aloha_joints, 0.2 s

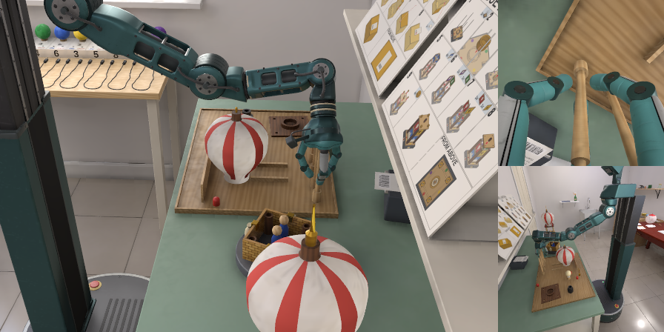R joints 3 55 46 -40 -94 -103, 648 -101 87, 0 0 -100, -8 100 0, 25, tips 0 -21 153, 18 10 152, -18 10 152. Torso joints 694. Base. Camera 504 -1227 838, -2 84 -54, 100 3 1
[0.053, 0.963, 0.800, -0.695, -1.635, -1.794, 0.17, 0.000, -0.021, 0.153, 0.018, 0.010, 0.152, -0.018, 0.010, 0.152, 0.694, 0.000, 0.000, 0.000]

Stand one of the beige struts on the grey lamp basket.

[0.053, 0.963, 0.801, -0.695, -1.636, -1.795, 0.11, 0.000, -0.015, 0.153, 0.014, 0.008, 0.152, -0.016, 0.009, 0.152, 0.694, 0.000, 0.000, 0.000]
